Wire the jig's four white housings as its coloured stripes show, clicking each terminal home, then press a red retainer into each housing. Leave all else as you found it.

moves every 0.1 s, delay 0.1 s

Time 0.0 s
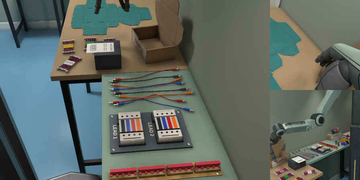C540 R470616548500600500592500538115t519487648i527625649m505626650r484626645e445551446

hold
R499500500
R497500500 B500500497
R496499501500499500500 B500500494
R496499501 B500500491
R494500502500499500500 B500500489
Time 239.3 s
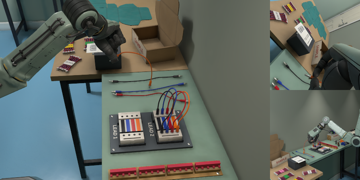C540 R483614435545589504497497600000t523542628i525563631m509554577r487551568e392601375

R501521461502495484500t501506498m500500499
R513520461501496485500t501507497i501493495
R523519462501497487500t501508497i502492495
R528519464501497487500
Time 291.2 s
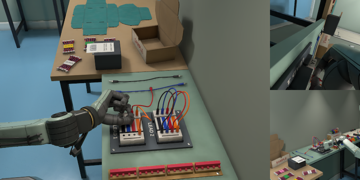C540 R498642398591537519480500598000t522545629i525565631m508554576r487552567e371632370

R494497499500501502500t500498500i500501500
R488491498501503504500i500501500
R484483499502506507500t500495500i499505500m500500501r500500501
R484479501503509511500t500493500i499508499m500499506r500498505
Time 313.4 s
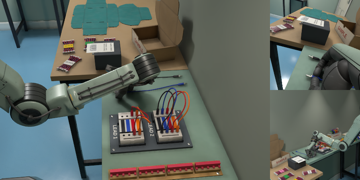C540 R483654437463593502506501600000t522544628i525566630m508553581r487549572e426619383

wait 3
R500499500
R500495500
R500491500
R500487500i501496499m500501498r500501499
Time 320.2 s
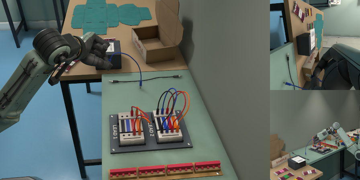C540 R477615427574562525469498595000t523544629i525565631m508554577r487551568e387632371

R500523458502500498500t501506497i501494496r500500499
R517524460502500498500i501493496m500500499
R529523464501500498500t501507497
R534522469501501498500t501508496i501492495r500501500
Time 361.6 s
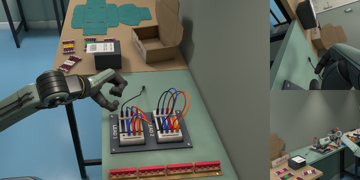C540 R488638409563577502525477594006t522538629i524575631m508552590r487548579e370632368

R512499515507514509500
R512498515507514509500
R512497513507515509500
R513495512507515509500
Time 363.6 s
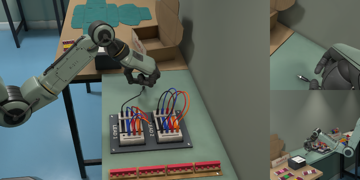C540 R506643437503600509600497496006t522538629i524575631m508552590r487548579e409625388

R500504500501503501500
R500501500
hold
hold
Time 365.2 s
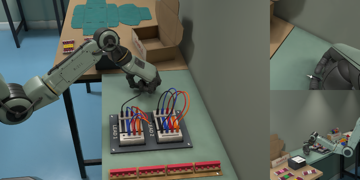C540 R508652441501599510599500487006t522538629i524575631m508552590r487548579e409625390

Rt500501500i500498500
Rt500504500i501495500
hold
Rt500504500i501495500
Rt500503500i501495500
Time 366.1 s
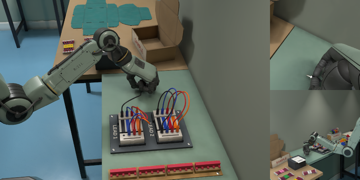C540 R508652441501599510599500487000t523544629i525566631m508552590r487548579e409625390

Rt500502498i501497497m500500498r500500499
Rt500504497i501495496m500499496r500500496
hold
Rm500500496r500500496
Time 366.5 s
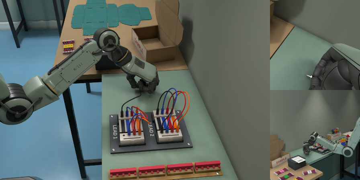C540 R508652441501599510599500487000t522544628i525565631m508552587r487549576e409625390

Rm500500496r500500497
Rm500500496r500500497
Rm500500496r500500497
Rm500500496r500501497
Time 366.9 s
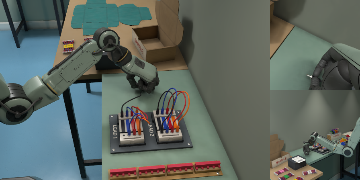C540 R508652441501599510599500487000t522544628i525565631m508552582r487549573e409625390

hold
Rm500500496r500501497
hold
hold
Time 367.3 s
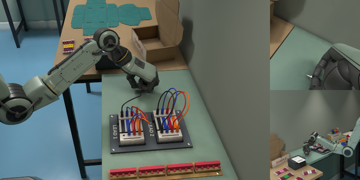C540 R508652441501599510599500487000t522544628i525565631m508552577r487550569e409625390

R500497500m500502499r500501498
R500494500
R500490500
R500488500
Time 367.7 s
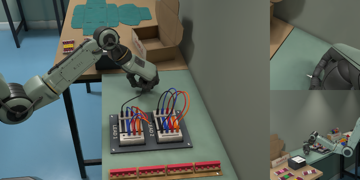C540 R508649441501599510599500487000t522544628i525565631m508554576r487551567e410625390

R500486500
R500486500
R500489500
R500494500
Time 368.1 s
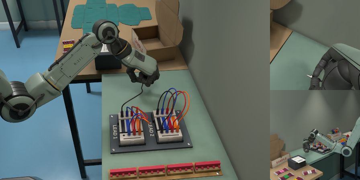C540 R508644441501599510599500487000t522544628i525565631m508554576r487551567e411624391

R500497500
hold
hold
hold
R500495500497497499500t501507497i502493496r500501500
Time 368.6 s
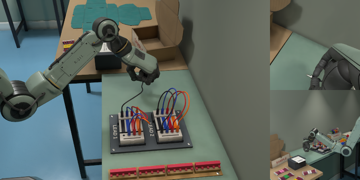C540 R508643441501599510599500487000t522544628i525565631m508554576r487551567e412624392

R500489500493493498500t501508496i502492495
R499485501491489498500t501509496i502491495
R499483501490487497500
R499483500489486496500
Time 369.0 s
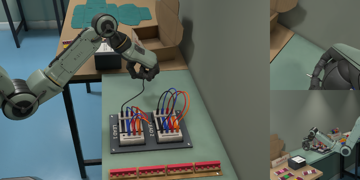C540 R508638441504600500600496500000t523545628i526565631m508554576r487552567e413623394

R498484499489485496500
R498486498490485496500
R498487497491485495500
R497488495492484494500
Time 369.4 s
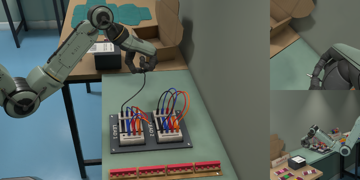C540 R507632440511599487598492520000t523545628i526565631m508554576r487552567e413622394

R495489494492484494500
R493491490493484494500
R491493486493484494500
R487494482494485493500
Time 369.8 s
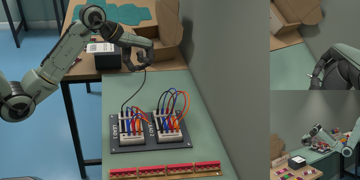C540 R505626435526594479587487548000t523545628i526565631m508554576r487552567e407626389

R483496478494484493500
R479498473494484493500
R476499469494484493500
R474501465495484493500
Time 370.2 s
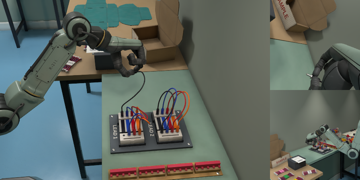C540 R498624425542588479570483569000t523545628i526565631m508554576r487552567e394630378

R473503463495485493500
R475504463495485494500
R479505463495484494500
R484506466495485493500
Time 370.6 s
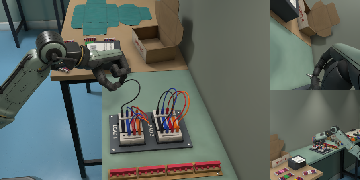C540 R488625411555582484552482584000t523545628i526565631m508554576r487552567e379632370

R489507468495485493500
R494508470494485493500
R499508472494485492500
R503509474494484492500
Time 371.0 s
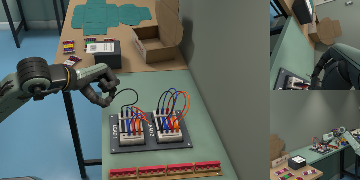C540 R483627397567574493528484595000t523545628i526565631m508554576r487552567e367631369

R507510475495484492500
R510511475495484492500
R512511476495485492500
R513511478496486492500
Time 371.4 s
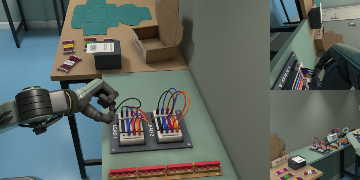C540 R487631385577563508498490599000t523545628i526565631m508554576r487552567e373632371

R513511482497487494500
R511509488498491496500
R507506493499495498500
R503502497499498499500
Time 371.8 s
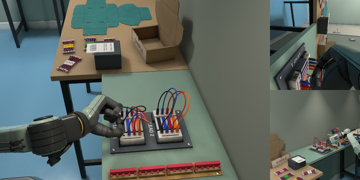C540 R492635378580556519482494598000t523545628i526565631m508554576r487552567e380632368

hold
R500500500
Rt502508496
hold
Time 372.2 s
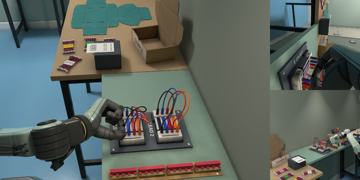C540 R492636378581556520480495598000t523545628i526565631m508554576r487552567e381632368

hold
hold
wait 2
R500500500500500499500
R501502500501500494500
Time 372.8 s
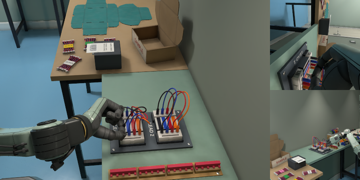C540 R492636378581556520480495598000t523545628i526565631m508554576r487552567e381632368

R501503499503501489500
R501504499503501486500
R501504500503501486500
R500505500502501492500
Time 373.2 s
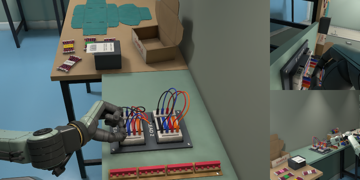C540 R493636378589540521480495598000t523545628i526565631m508554576r487552567e374632371

R500505500
R500505500
R500505500
R498505500
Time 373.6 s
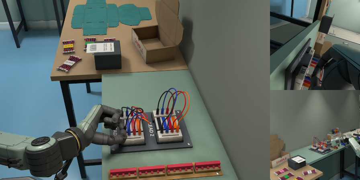C540 R493638378591536521480494598000t523545628i526565631m508554576r487552567e373632371

R496504501
hold
hold
R499501500500500500500
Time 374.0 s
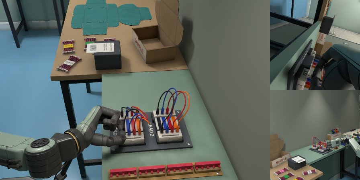C540 R493639378591536521480494598000t523545629i526565631m508554576r487552567e372632372

hold
Rt503510495i501489494
R499503500t504517491i503484489r500500501
R499505500t504519489i504482487
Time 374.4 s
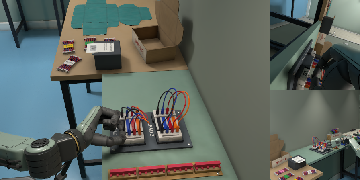C540 R493639378591536520480495598000t523545629i525565631m508554576r487552567e372632372

R499507501t504520488i504481487
R499508501
R499510501r500500499
R499511501
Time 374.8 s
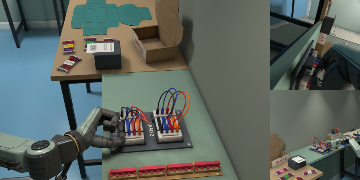C540 R493642378591535520480495598000t523545629i525565631m508554576r487552568e372632372

R499513500
R499515500t503520488
R499518501
hold
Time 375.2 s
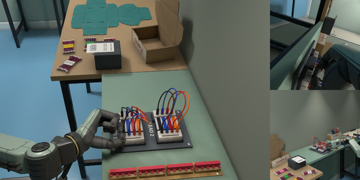C540 R493642378592534521480495598000t522545629i525565631m508554576r487552567e372632372

R499515501
R499510501
R499507501
R499504501
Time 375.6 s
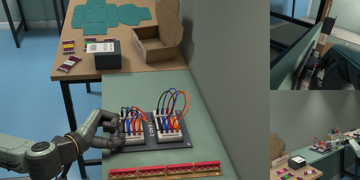C540 R492642378591535520480495598000t522545629i525565631m508554576r487552567e372632372

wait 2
R499503501t502515491i503485490
R499502501t501505497i501494497
Rt500499500i500501500
R499501500
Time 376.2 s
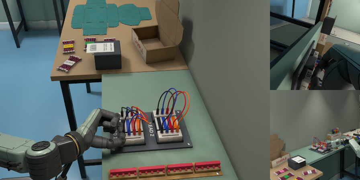C540 R492642378591536520480495598000t522545629i525565631m508554576r487552567e372632372

R494497499501501502500t500499500
R488491498502503505500t500498500i500501500
R485484497504505509500t500497500i500503500
R484481495505507512500t500494500i499508500m500499506r500498505
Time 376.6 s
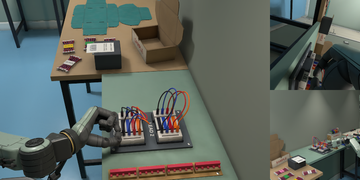C540 R488638377589542518485490598000t522543629i525567632m508554576r487552567e369632374

R489483493506509513500t500494500i499508499m500500507r500499506
R495487491507511512500t500497500i499505499m500500507r500499506
R498489489507513510500m500500507r500499507
R499490488506514509500r500499506
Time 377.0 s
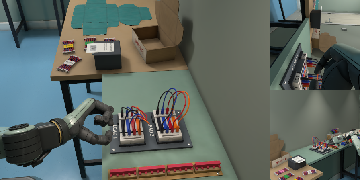C540 R484632372582557509504479598007t522538629i524575631m508554584r487550574e368631375

R500491487507514509500m499499505r500499505
R501491487508514509500
R501492486508514508500
R501492486508514507500
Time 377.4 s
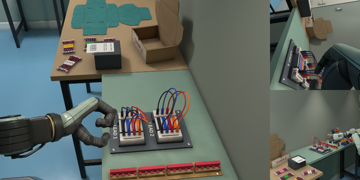C540 R484629366574568499529470591006t522538629i524575631m508552589r487549579e368631375

R502493487508514506500
R503493487508515506500
R503494487508515506500
R503495488508515505500
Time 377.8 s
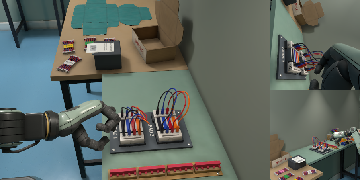C540 R485626360567574493549464580006t522538629i524575631m507552589r487549579e368631375

R504495489509515504500
R505497490509515504500
R506498491508516505500
R507498493507516504500
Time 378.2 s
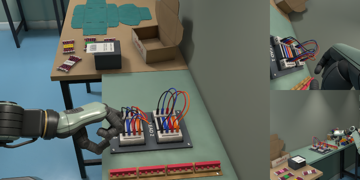C540 R486625355558580489568459560006t522538629i524575631m507552589r487549579e368631374

R507499494507516504500
R508501495508516504500
R509502496508516504500
R510503498507515504500
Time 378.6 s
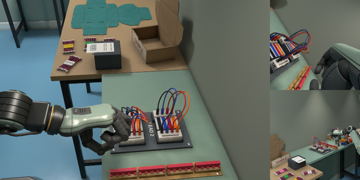C540 R489625352549586486583458536006t522538629i524575631m507552589r487549579e369631373

R511503499507516503500
R511504500507516503500
R510505500507516504500
R510505500507516504500
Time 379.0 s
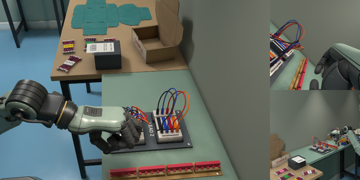C540 R494627352541590485591461510006t522538629i524575631m507552589r487549579e372632371

R510504499506516503500
R509504499506517503500
R509503500506517502500
R509504500506517502500
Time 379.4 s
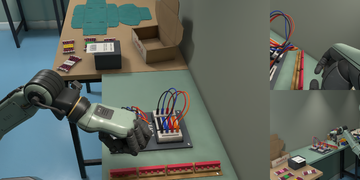C540 R498629351532594485592466482006t522538629i524575631m507552589r487549579e378632369

R509504499506516502500
R508503499507516503500
R508503499507517503500
R508504499506517502500
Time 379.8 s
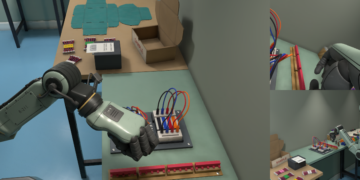C540 R502631351524596488584473452006t522538629i524575631m507552589r487549579e389631369

R507503499505517502500
R507503498505517502500
R507503498506517502500
R507503499506517501500
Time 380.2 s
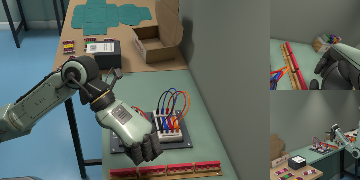C540 R504633351519598491571480432006t522538629i524575631m507552589r487549579e396630370

R506504499506516501500
R506505499506516501500
R506505498506517501500
R505506498506517501500
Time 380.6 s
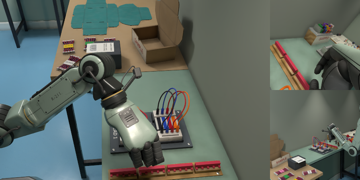C540 R507635350516599496548489413006t522538629i524575631m507552589r487549579e407628371

R504507499506517501500
R504507499505517501500
R503509499505516501500
R502510499505515501500
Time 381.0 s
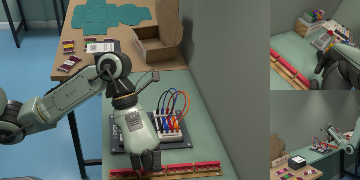C540 R509639350514599501524498403006t522538629i524575631m507552589r487549579e414625372

R502508499504512501500
R501506499502508501500
R500503500
R500501500500501500500
